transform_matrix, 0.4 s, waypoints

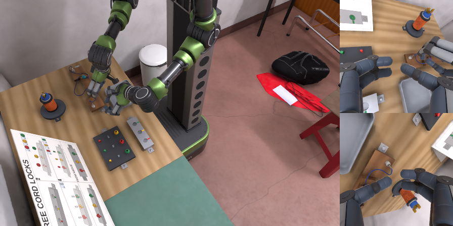R 421 -1 101, 51 6 -86, 67 60 44, 14, tips 0 -16 129, 12 15 131, -12 15 131. L 415 115 143, 59 -44 -67, -35 -89 28, 14, tips 0 16 130, 12 -15 130, -12 -15 131. Base. Camera 567 781 1018, -33 -45 -83, -81 58 0
right matrix: -0.542 0.669 0.509 0.421 0.797 0.601 0.058 -0.001 -0.267 0.437 -0.859 0.101; gripper: 0.014; thumb: 0.000 -0.016 0.129; index: 0.012 0.015 0.131; middle: -0.012 0.015 0.131
left matrix: 0.724 -0.352 0.594 0.415 -0.073 -0.895 -0.440 0.115 0.686 0.275 -0.673 0.143; gripper: 0.014; thumb: 0.000 0.016 0.130; index: 0.012 -0.015 0.130; middle: -0.012 -0.015 0.131
base: 0.000 0.000 0.000

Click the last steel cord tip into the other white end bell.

right matrix: -0.540 0.670 0.509 0.376 0.797 0.601 0.056 -0.076 -0.268 0.436 -0.859 0.155; thumb: 0.000 -0.017 0.129; middle: -0.012 0.014 0.130
left matrix: 0.724 -0.352 0.594 0.414 -0.073 -0.895 -0.440 0.115 0.686 0.275 -0.673 0.143
